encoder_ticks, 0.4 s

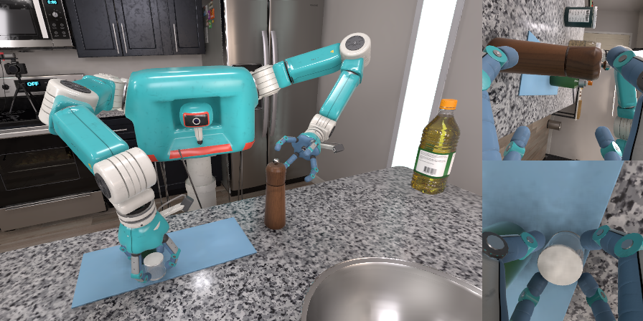R joints 92 28 -101 45 122 -82 56, 564 -172 36, -21 5 -98, 87 -44 -21, 45, tips 0 -29 123, 29 0 123, 0 30 123, -29 0 123. L joints 103 81 -140 133 -78 -37 25, 420 201 135, 60 -77 -24, 66 30 68, 98, tips 0 56 123, 56 0 123, 0 -56 123, -56 0 123. Torso joints 487. Base. Camera 1014 -120 410, -89 26 -37, 29 96 -3
3090,2365,894,2563,3438,1110,2683,45,0,-29,123,29,0,123,0,30,123,-29,0,123,3221,2970,460,3563,1157,1631,2336,98,0,56,123,56,0,123,0,-56,123,-56,0,123,487,0,0,2048

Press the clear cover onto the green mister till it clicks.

3088,2367,894,2566,3437,1112,2684,21,0,-20,123,21,0,123,0,23,123,-20,0,124,3221,2970,460,3563,1157,1631,2336,98,0,56,123,56,0,123,0,-56,124,-56,0,123,487,0,0,2048
